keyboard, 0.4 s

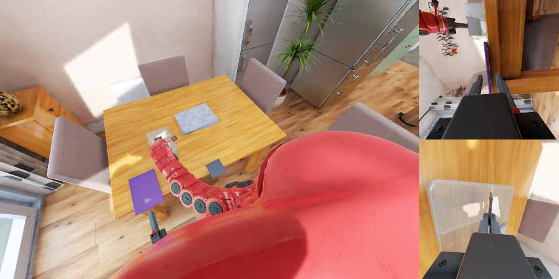R -305 734 487, -30 71 64, -32 -71 63, 4. L -308 832 95, -47 0 88, 0 100 0, 30. Camera 834, 0 83 56, 100 0 0

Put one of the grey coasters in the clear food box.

R> a5 f30 w11 k5 l2 z32
